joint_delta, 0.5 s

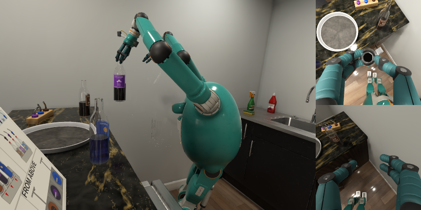R joints 158 -15 101 102 81 95 -144, 440 -241 1390, 68 0 -73, -1 -100 -1, 50, tips 0 -34 146, 12 33 147, -12 33 147. L joints 133 59 -71 77 -79 105 -39, 487 157 1379, 47 -1 -88, -1 -100 1, 19, tips 0 19 144, 12 -18 146, -12 -17 146. Torso joints 484. Base. Camera 116 1169 1373, 15 -97 -22, -99 -16 5

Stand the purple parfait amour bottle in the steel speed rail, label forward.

R500498500501500500501501t500500500i500500500m500500500 L501501501500501501499485t500468482i500526488m500525488 B520461490
